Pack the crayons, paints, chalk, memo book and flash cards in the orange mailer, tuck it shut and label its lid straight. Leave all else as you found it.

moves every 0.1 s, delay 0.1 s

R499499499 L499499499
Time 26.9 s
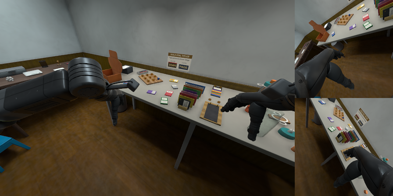C534 R573562308499600500499500600096t515488623i521606624m504606625r487607622l472604602e626516224 L468571330500600500501500400096t515512623i521394624m504394625r487393622l472396602e394545286

R500499499
R503499499500501500500
R508499498501502501500
R513499498501504502500
R517501498502505503500
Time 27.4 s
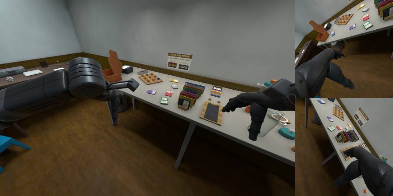C534 R574562308499600500500500600096t515488623i521606624m504606625r487607622l472604602e627518224 L468571330500600500501500400096t515512623i521394624m504394625r487393622l472396602e394545286

R521503498501505504500e511525491
R522506498501505505500e513532492
R521508499501505505500e513537495
R517512500501504505500e512542501
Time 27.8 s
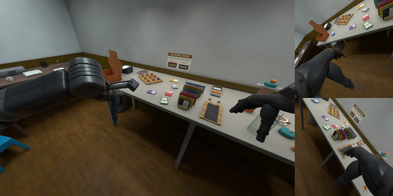C534 R583564308492600502508498600096t515488623i521606624m504606625r487607622l472604602e633532220 L468571330500600500501500400096t515512623i521394624m504394625r487393622l472396602e394545286

R512515502500503505500e511545506
R506517505499501505500e509547513
R499518508499499505500e506545521
R491518511498497504500e502544529
